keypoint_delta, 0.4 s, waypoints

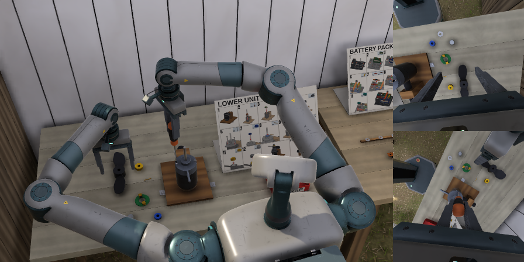R -116 1120 1138, 1 100 1, -52 0 85, 29. L -327 1259 1100, 0 100 0, -98 0 -18, 99. Camera 2287, -2 70 71, 100 3 0

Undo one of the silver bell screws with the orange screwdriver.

R501502501493500541504500457 L501500500499501499499501500
